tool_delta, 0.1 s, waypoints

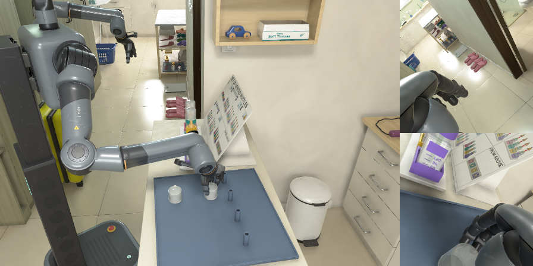R 40 735 861, 0 100 0, 45 0 89, 40, tips 16 18 123, 26 74 125, 6 75 125, -13 40 60. L -393 509 1706, 0 100 0, -6 0 -100, 96, tips 17 13 122, 29 -106 123, 6 -107 125, -18 -107 121. Camera 1627, 0 51 86, 100 0 0

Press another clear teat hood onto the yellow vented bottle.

R509518462500500485486t505535489i498482496m500482495r500501498 L500500499500500500500
